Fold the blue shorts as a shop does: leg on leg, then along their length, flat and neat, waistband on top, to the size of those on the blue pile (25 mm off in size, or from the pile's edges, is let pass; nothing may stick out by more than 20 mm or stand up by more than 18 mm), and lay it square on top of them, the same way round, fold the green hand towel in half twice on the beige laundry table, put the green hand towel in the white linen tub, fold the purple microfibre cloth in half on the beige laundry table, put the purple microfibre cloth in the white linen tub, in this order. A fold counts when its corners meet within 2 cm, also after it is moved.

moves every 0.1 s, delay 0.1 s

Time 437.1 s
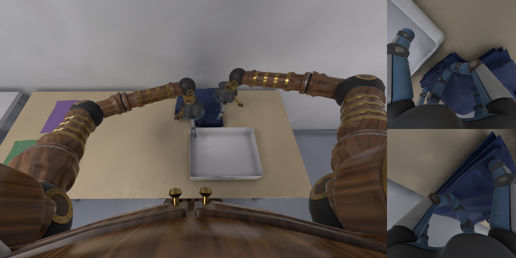C562 R544701407486596525401484505000t500495678i615503677m500508678r385500677e628592327 L502704376512599500401512499001t500510675i616500677m500490674r384500677e400621330

hold
Lm500509495
Lt500496498
hold
hold
Lt500495497
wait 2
Lt500496498
L499498499m500509495
L499497499t500499500i509500496m500504498r491500495
L499497499t500507502i521500489m500495502r478500487
L499497498t500511504i522500487m500490504r478500486
L499496498t500510503i515500489m500489504r484500489
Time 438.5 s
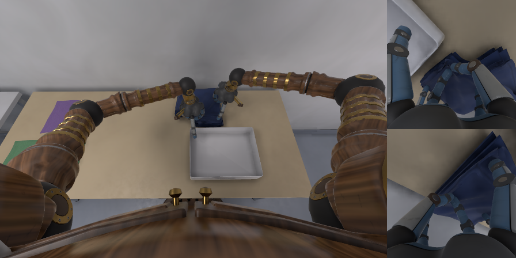C562 R544701407486596525401484504000t500495678i615503677m500508678r385500677e628592327 L502703376512599500401512499004t500512676i626500672m500488675r375500672e400621330

L499494499500500498500m500493502r488500491
L499492500501500496500i505500496
L499490499501500495500
L500490499500500494500t500499500i509500492m500501500
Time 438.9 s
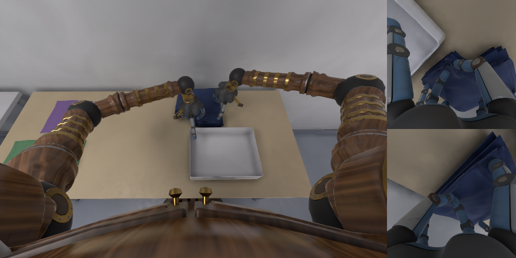C562 R544701407486596525401484504000t500495678i615503677m500508678r385500677e628592327 L502701376515599500401515499023t500522679i637500665m500479679r355500658e398621329

L500491499500500494500i505500496
L501491499500500494500i505500496
L506492499500500496500
L511494499500500498500
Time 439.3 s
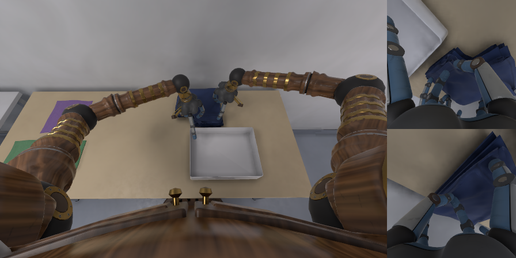C562 R544701407486596525401484504000t500495678i615503677m500508678r385500677e628592328 L503697375524597500403524499022t500521679i644500659m500479679r354500658e394623326

L514496500
L514499500
L509505499
L503511499
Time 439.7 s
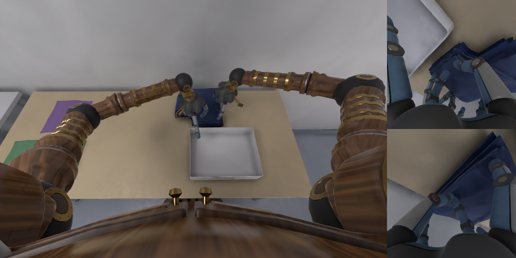C562 R544701407486596525401484504000t500495678i615503677m500508678r385500677e628592328 L509696376525597500403525499022t500521679i645500659m500480679r354500658e398623328

L499510499
L497506498
L496505498
L496506499e498500499
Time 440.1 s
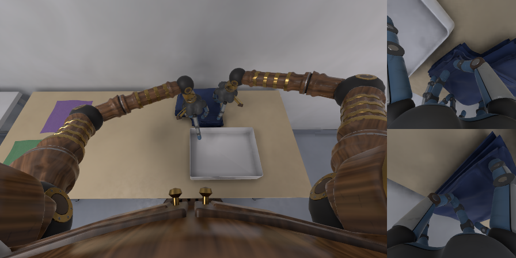C562 R544701407486596525401484504000t500495678i615503677m500508678r385500677e628592328 L509700376525597500403525499022t500521679i645500659m500480679r354500658e399625327

L495506499
L495506499
L495506499
L494506499
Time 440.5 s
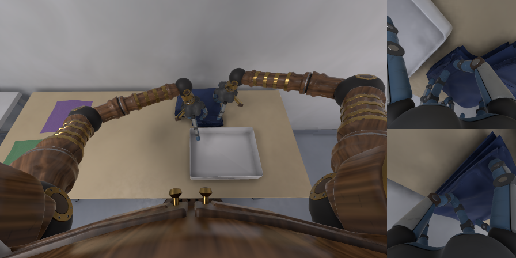C562 R544701407486596525401484504000t500495678i615503677m500508678r385500677e628592328 L508703375525597500403525499021t500520679i645500659m500480679r354500658e398625326

L494506499
L495506499t500501500
L496505499
L496504499
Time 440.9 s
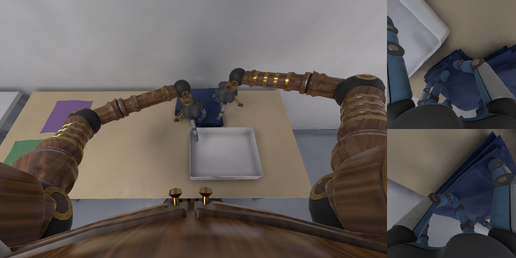C562 R544701407486596525401484504000t500495678i615503677m500508678r385500677e628592328 L505705376525597500403525499020t500519678i645500659m500480679r354500658e397626325

Lt500504502
L499501499
Lt500506503
Lt500507504
Lt500508504
Lt500509504
R500499499 Lt500509504
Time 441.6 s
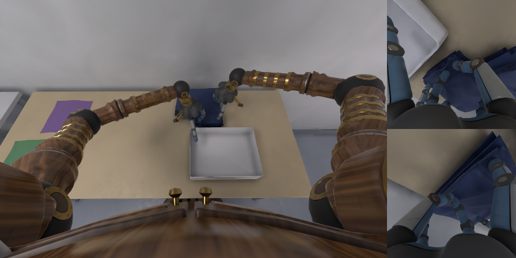C562 R544701407486596525401484505000t500495678i615503677m500508678r385500677e628592328 L505706376525597500403525499018t500517677i645500659m500480679r354500658e396627324

R500493499 Lt500510505
R499489499 Lt500510505
R499491499500499499500 Lt500510505
R498495500497498499500 Lt500510505
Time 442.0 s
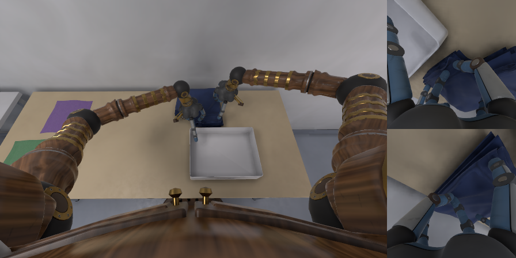C562 R544698407486596525401484504000t500495678i615501677m500508678r385500677e629591328 L505706376525597500403525499020t500519678i645500659m500480679r354500658e396627324

R497498501496498499500e489494511 Lt500510505
R496500502495498498500 Lt500510504
R495501501495498498500 Lt500511504
R495501501495498499500
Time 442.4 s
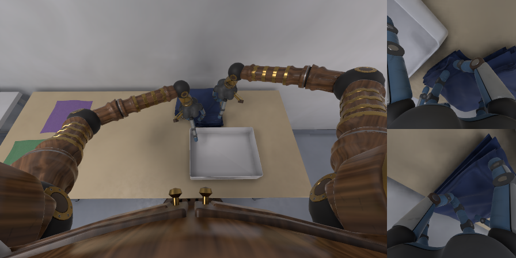C562 R543698407487598518401487502000t500495678i615500677m500508678r385500677e626589331 L505706376525597500403525499021t500520678i645500659m500480679r354500658e396627325

R495501501494498499500t500527479m500460466
R495501501494497498500t500522484i493500503m500467474r507500503
R496502500495497498500t500515489i491500504m500475482r509500503
R498503500495498498500t500509493i491500503m500484489r509500503 Lt500510505
